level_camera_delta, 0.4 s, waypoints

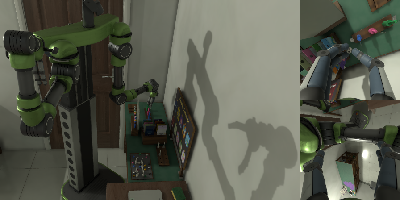R -394 497 908, 2 90 43, 8 43 -90, 126, tips 0 -75 146, 12 74 147, -12 74 147. L 122 1237 1745, -14 99 -8, 45 13 88, 6, tips 0 13 145, 12 -11 147, -12 -10 147. Base. Camera 2165, 5 56 82, 100 -9 0

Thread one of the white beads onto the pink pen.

R500500499 L495515593510486484498t500500500i500501499m500502499 B500500500
